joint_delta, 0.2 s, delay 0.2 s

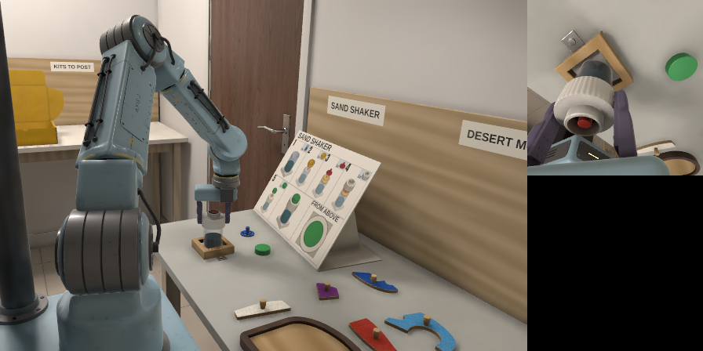R joints -72 44 -39 108 27 50 108, 409 344 88, 0 0 -100, 93 -37 0, 58. Torso joints 516. Base. Camera -38 -578 510, 50 82 -28, 86 -50 5

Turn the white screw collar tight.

R475511459517541511605490 B500500500
